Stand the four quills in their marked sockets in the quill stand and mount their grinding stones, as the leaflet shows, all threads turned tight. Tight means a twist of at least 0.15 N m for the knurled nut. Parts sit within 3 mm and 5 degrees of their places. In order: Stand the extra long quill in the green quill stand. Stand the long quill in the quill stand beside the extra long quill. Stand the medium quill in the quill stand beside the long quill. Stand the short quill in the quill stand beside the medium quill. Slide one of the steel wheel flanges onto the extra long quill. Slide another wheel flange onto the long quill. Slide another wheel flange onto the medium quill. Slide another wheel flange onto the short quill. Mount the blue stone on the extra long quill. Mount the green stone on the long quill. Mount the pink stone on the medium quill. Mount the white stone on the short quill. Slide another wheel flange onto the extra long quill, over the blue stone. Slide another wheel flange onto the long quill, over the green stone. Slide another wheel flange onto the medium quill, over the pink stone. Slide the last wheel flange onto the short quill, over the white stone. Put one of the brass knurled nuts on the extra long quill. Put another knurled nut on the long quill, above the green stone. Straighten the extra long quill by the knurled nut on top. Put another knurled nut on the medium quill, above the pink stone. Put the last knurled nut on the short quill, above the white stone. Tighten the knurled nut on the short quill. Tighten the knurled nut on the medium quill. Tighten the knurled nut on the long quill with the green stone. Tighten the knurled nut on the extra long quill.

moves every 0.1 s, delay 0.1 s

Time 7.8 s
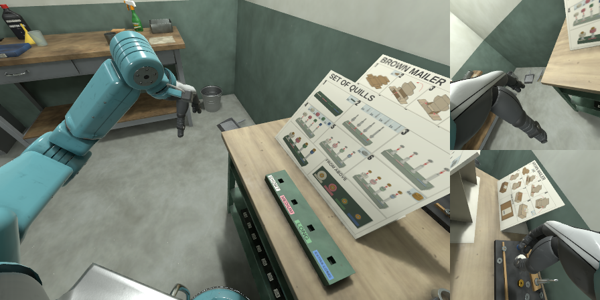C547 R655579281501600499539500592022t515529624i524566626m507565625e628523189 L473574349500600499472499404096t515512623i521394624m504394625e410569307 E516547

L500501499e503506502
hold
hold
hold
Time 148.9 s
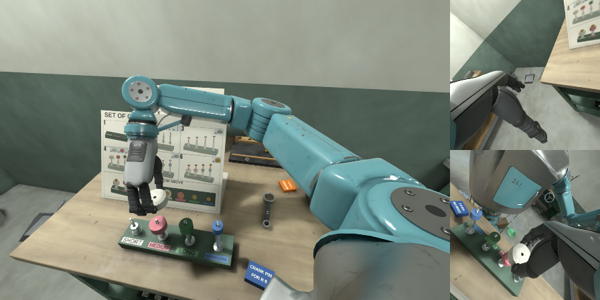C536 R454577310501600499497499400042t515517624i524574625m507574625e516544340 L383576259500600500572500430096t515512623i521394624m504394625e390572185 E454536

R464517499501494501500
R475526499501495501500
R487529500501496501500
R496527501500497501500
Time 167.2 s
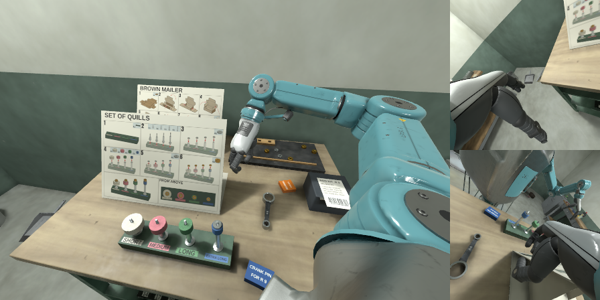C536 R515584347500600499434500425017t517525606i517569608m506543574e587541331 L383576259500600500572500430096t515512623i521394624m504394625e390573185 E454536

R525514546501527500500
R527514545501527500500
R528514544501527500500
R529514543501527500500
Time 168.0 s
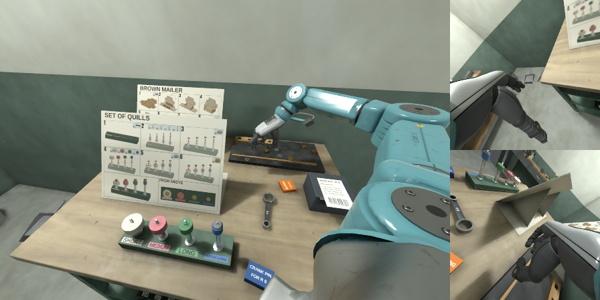C536 R539596385500600499400500496017t517525606i517569608m506543574e593542326 L383576259500600500572500430096t515512623i521394624m504394625e390573185 E454536

R533514540501527500500
R533514540501527500500
R531515539501527500500
R527519535501527500500
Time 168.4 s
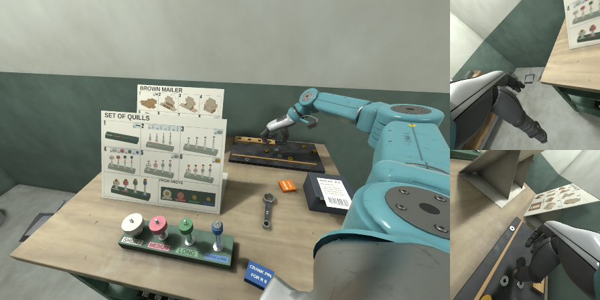C536 R554602402500600500406500535017t517525606i517569608m506543574e591543328 L383576259500600500572500430096t515512623i521394624m504394625e390573185 E454536

R522522529501526499500
R514525518500522499500
R506525508500516500500
R500516502501509500500
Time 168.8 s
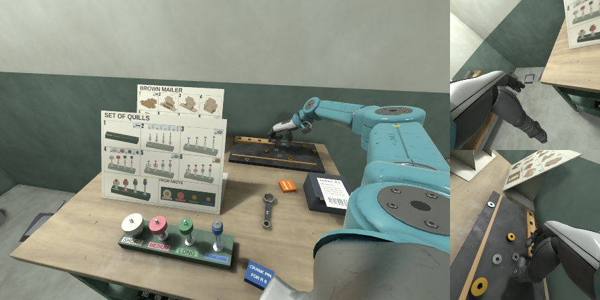C536 R561612410500600499422500563017t517525606i517569608m506543574e589545330 L383576259500600500572500430096t515512623i521394624m504394625e390573185 E454536

hold
R499500500
hold
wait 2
R499500500
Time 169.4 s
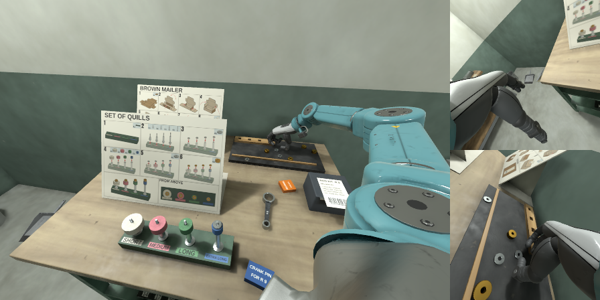C536 R560614410500600500424500565017t517525606i517569608m506543574e589545329 L383576259500600500572500430096t515512623i521394624m504394625e390573185 E454536

hold
R499500501
hold
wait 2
R500507499t500505500i500495500
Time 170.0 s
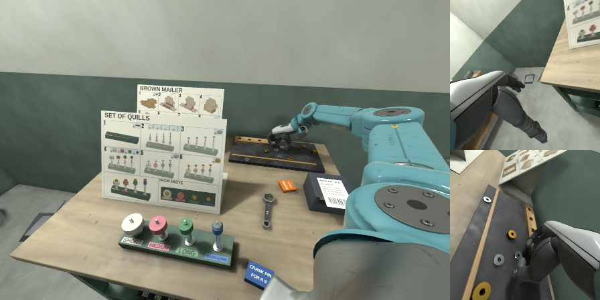C536 R560614410500600500424500565017t517525606i517569608m506543574e589545330 L383576259500600500572500430096t515512623i521394624m504394625e390573185 E454536

R501514499
R501512500i500495500
R501506500i500495500
Rt500501500i500495500
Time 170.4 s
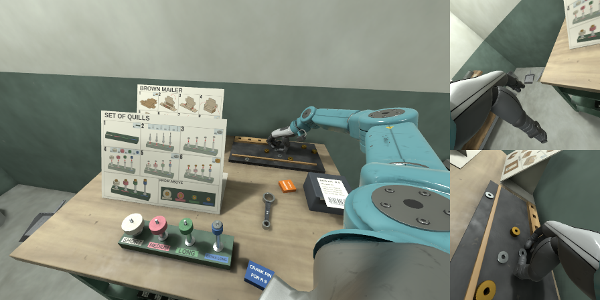C536 R560618410500600500424500565009t517530606i518563608m506543574e588546330 L383576259500600500572500430096t515512623i521394624m504394625e390573185 E454536

Rt500502500i500495500
Rt501503500i501495500
Rt500501500i500499499
Rt500502499i500497498
R500499500t500503498m500500497
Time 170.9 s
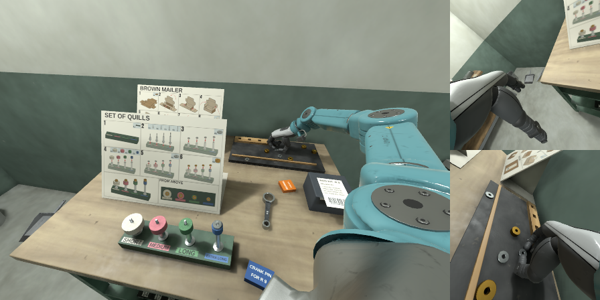C536 R560618410500600500424500565006t517531607i518560608m506543574e588546330 L383576259500600500572500430096t515512623i521394624m504394625e390573185 E454536

R500490500500497500500i501496498
R499478498500494500500i501495497m500500497
R494469490500488500500t500503498i501494497m500500497
R488465480500483500500m500500497
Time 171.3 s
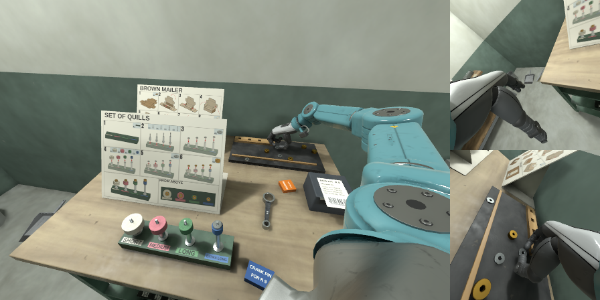C536 R559610408500600500418500557006t518531607i518560608m507543570e590544329 L383576259500600500572500430096t515512623i521394624m504394625e390573185 E454536

R482469469500480500500
R478476461499479500500t500504498i501493497m500500497
R475483456499479500500
R473487454499479501500t500504497m500500497
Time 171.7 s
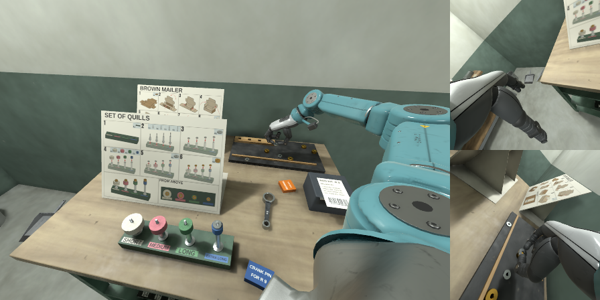C536 R551599393501600501405500531006t518531607i518560608m507544566e597541322 L383576259500600500572500430096t515512623i521394624m504394625e390573185 E454536

R472488453499479501500
R472488453499480500500m500501498
R471488453499480500500e507501492
R470489453499479501500
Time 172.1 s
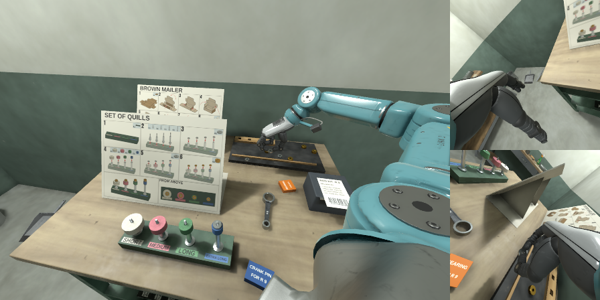C536 R539594373501600501400501501006t518531607i518560609m507544564e602539317 L383576259500600500572500430096t515512623i521394624m504394625e390573185 E454536

R469489454499479501500
R468488455499479500500
R466488455499479500500
R465488456499479501500
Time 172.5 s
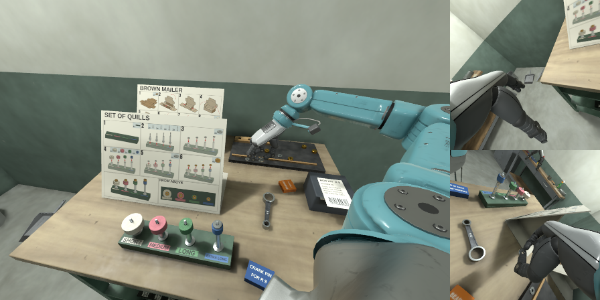C536 R526588354501600501404501471006t518532607i518560609m507545564e601539318 L383576259500600500572500430096t515512623i521394624m504394625e390572185 E454536

R465488458499479501500
R464488459499480500500
R463488460499480500500
R462488460499480500500
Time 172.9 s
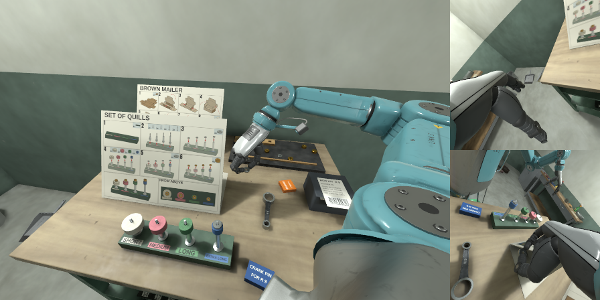C536 R510583337500600501417501444006t518532607i518560609m507545564e594540326 L383576259500600500572500430096t515512623i521394624m504394625e390572185 E454536

R461488461499479500500
R461489462499479500500e459501528
R461489463499480501500e453498526
R461489463499480501500
